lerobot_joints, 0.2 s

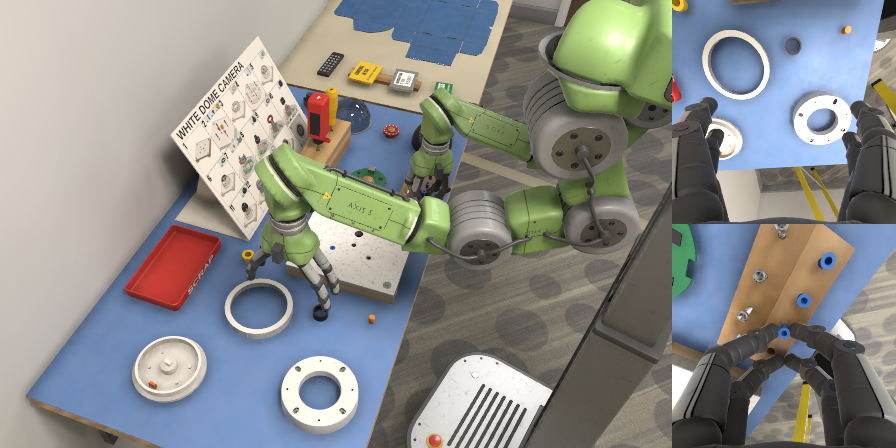R joints -18 -17 27 93 133 130 -74, 386 -98 32, 0 0 -100, -70 -72 0, 7, tips 18 -11 147, 18 12 147, -18 7 147, -18 -7 147. L joints 30 -27 84 57 62 -150 41, 407 388 191, 0 -1 -100, -99 -17 0, 126, tips 18 74 147, 18 -74 147, -18 -74 147, -18 74 147. Torso joints 832. Base. Camera -27 900 1042, 38 -57 -72, -82 -57 2
{"right_j1.pos": -18.2, "right_j2.pos": -17.4, "right_j3.pos": 27.3, "right_j4.pos": 93.5, "right_j5.pos": 133.1, "right_j6.pos": 129.6, "right_j7.pos": -74.5, "right_grip.pos": 6, "right_thumb_x.pos": 18.4, "right_thumb_y.pos": -11.1, "right_thumb_z.pos": 146.5, "right_index_x.pos": 18.4, "right_index_y.pos": 12.0, "right_index_z.pos": 146.5, "right_middle_x.pos": -18.4, "right_middle_y.pos": 7.3, "right_middle_z.pos": 146.8, "right_ring_x.pos": -18.4, "right_ring_y.pos": -7.2, "right_ring_z.pos": 147.0, "left_j1.pos": 30.4, "left_j2.pos": -27.5, "left_j3.pos": 83.7, "left_j4.pos": 57.0, "left_j5.pos": 61.7, "left_j6.pos": -149.5, "left_j7.pos": 41.0, "left_grip.pos": 100, "left_thumb_x.pos": 18.4, "left_thumb_y.pos": 74.0, "left_thumb_z.pos": 146.6, "left_index_x.pos": 18.4, "left_index_y.pos": -74.1, "left_index_z.pos": 146.5, "left_middle_x.pos": -18.4, "left_middle_y.pos": -74.1, "left_middle_z.pos": 146.5, "left_ring_x.pos": -18.4, "left_ring_y.pos": 74.1, "left_ring_z.pos": 146.5, "t1.pos": 832.0, "forward.pos": 0.0, "left.pos": 0.0, "turn_left.pos": 0.0}

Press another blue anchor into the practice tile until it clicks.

{"right_j1.pos": -18.2, "right_j2.pos": -17.6, "right_j3.pos": 27.8, "right_j4.pos": 93.6, "right_j5.pos": 132.6, "right_j6.pos": 130.3, "right_j7.pos": -74.9, "right_grip.pos": 0, "right_thumb_x.pos": 18.4, "right_thumb_y.pos": -5.9, "right_thumb_z.pos": 145.6, "right_index_x.pos": 18.4, "right_index_y.pos": 6.0, "right_index_z.pos": 145.6, "right_middle_x.pos": -18.4, "right_middle_y.pos": 5.7, "right_middle_z.pos": 145.7, "right_ring_x.pos": -18.4, "right_ring_y.pos": -4.8, "right_ring_z.pos": 145.5, "left_j1.pos": 30.4, "left_j2.pos": -27.4, "left_j3.pos": 83.7, "left_j4.pos": 57.0, "left_j5.pos": 61.7, "left_j6.pos": -149.5, "left_j7.pos": 41.0, "left_grip.pos": 100, "left_thumb_x.pos": 18.4, "left_thumb_y.pos": 74.0, "left_thumb_z.pos": 146.6, "left_index_x.pos": 18.4, "left_index_y.pos": -74.1, "left_index_z.pos": 146.5, "left_middle_x.pos": -18.4, "left_middle_y.pos": -74.1, "left_middle_z.pos": 146.5, "left_ring_x.pos": -18.4, "left_ring_y.pos": 74.1, "left_ring_z.pos": 146.5, "t1.pos": 832.0, "forward.pos": 0.1, "left.pos": 0.0, "turn_left.pos": 0.0}
